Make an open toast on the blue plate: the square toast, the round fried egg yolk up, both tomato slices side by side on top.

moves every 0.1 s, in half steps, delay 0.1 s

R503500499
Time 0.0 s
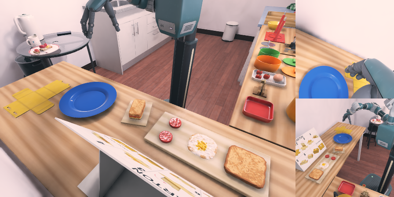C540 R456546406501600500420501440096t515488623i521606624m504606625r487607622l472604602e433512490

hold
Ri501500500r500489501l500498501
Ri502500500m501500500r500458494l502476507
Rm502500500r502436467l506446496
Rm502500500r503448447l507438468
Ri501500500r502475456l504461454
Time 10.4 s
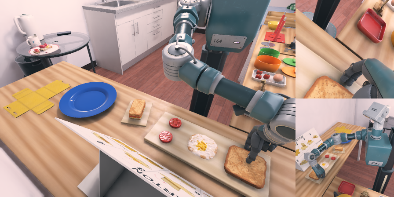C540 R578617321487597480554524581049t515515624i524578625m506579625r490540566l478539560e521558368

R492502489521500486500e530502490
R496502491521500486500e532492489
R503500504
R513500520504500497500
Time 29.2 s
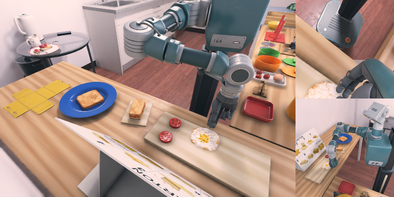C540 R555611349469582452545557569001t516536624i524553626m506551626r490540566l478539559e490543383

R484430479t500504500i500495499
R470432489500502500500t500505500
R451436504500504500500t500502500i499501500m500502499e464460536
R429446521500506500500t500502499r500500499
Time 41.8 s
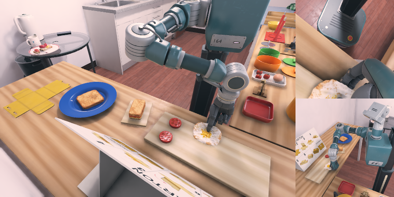C540 R556620351467580450544560567009t515533624i524557625m506557624r490542558l478541553e491547382

R501494503t501503499r500500501l500499501
R501490503503500499500t501502499r500500502l501499502
R502488501
R503484499501500498500r500500502l501500502
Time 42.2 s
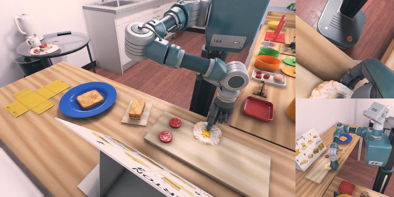C540 R556619351467581451544559568006t515535623i524556625m506557624r490542560l479540554e491546382

R501482498501500498500r500499502
R499476497503500499500
R498468495t500499500l500499501
R496456491r500500501
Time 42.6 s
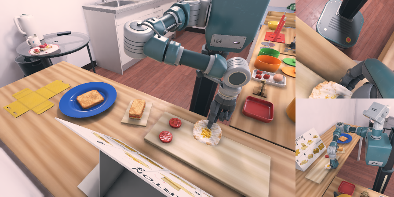C540 R555615350468582452545557568006t516536623i524556625m506557624r490541562l479540556e490544383

R491448487t500499501e494464504
R487436480l500500501
R489444481500500500500t500502501i500497501m500497501r500500504l500500503
R496470489t500504501
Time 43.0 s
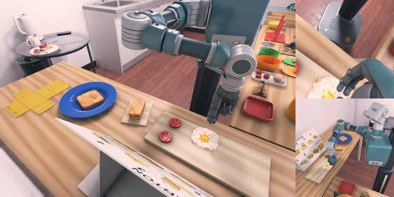C540 R553603347468582452545557569007t515534624i524556625m506557624r490541563l479539557e489538384

Rt500504500i500496500m500496500
Rt500505500i500496500m500496500
R502500501500500500500t500497500i500506500m500505500
R502504501504500497500t500491500i500514501m500512500
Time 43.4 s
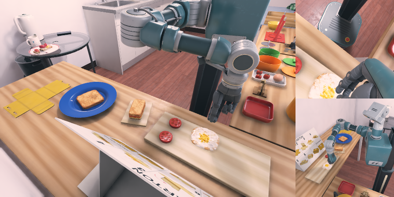C540 R553601346468582452545557569000t516539624i524552626m506552625r490541566l479539559e488536384

R502508501507500495500t500485500i500517500m500518500
R502514501511500492500t500482500i500517500m500518500
R502520501513500491500t500484500i500515499m500515500
R502524501516500490500
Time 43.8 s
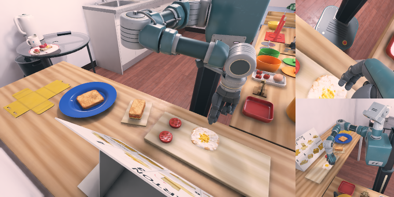C540 R553604346472586457547551572034t515523625i524571626m506572625r490541566l479539559e488538384

R502526501520500487500
R503526499520500487500
R500528500520500487500
R500526500517500488500
